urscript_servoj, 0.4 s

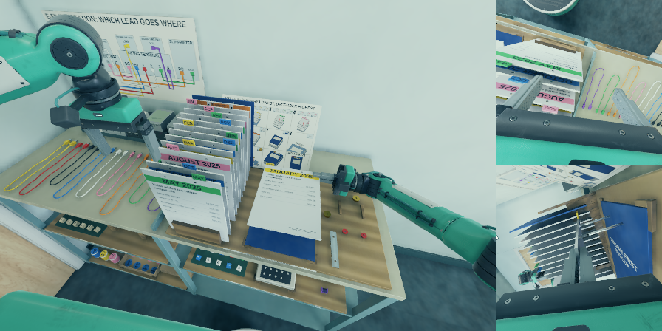R joints 56 37 -80 58 -8 64 -17, 693 -156 102, 10 99 -3, -14 -2 -99, 4. L joints 115 69 -94 124 109 -101 57, 435 324 379, 0 0 -100, 0 100 0, 110. Torso joints 704. Base. Camera 136 13 678, 70 11 -70, 16 -99 0
servoj([0.9833, 0.6395, -1.3981, 1.0053, -0.1362, 1.1132, -0.3039]) # right
rq_move(246) # right
servoj([2.0067, 1.2046, -1.6323, 2.1717, 1.8975, -1.7636, 0.9947]) # left
rq_move(0) # left
set_torso([0.704])
set_base([0.000, 0.000, 0.0000])

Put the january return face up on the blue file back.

servoj([0.9606, 0.6075, -1.3910, 0.9444, -0.1338, 1.1440, -0.3270]) # right
rq_move(255) # right
set_base([0.000, 0.000, -0.0001])
